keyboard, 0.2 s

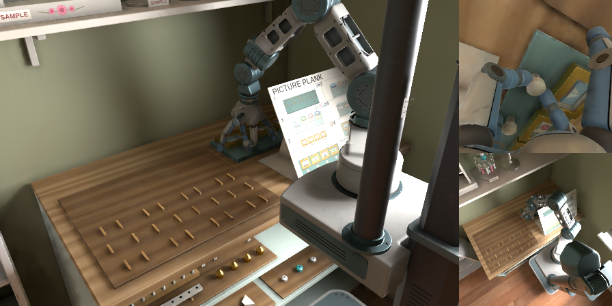R 40 600 1172, -3 99 12, -31 -13 94, 21, tips 0 -19 155, 97 0 156, 0 20 156, -97 0 156. Base. Camera 645, -2 48 88, 100 4 0

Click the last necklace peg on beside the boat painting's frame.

> r1 x14 thumb 0 -6 4 middle 0 8 8
